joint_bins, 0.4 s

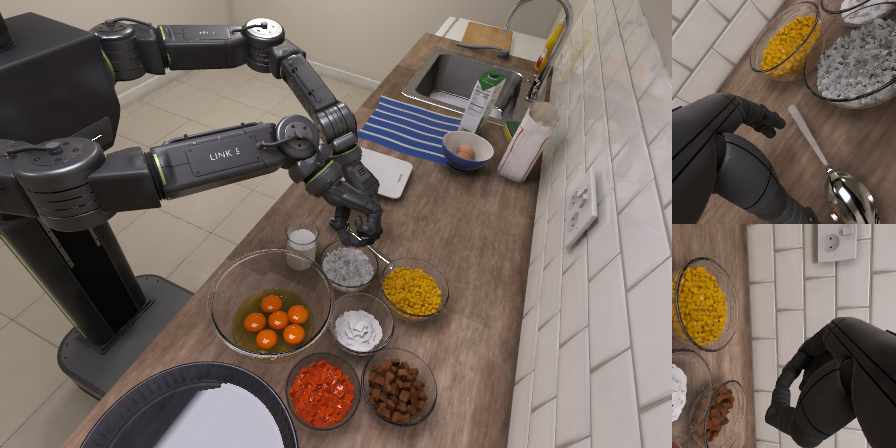R joints 96 -7 -94 47 46 -66 23, 714 51 194, 40 -50 -77, 85 52 10, 0, tips 15 33 90, 16 42 91, 5 37 57, -9 35 51, -18 34 46. L joints 92 50 -101 85 75 -46 27, 637 251 70, 1 1 -100, -96 27 0, 81, tips 13 11 103, 20 -89 104, 6 -89 105, -8 -34 56, -18 -33 51. Torso joints 742. Camera 798 -341 664, -22 65 -73, 90 42 10

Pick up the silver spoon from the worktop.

128 131 130 135 129 125 132 16 127 120 129 127 139 130 128 128 131 128 128 130 127 128 131 124 120 126 122 117 130 139 255 128 128 128 128 128 128 128 128 128 128 128 128 128 128 128 128
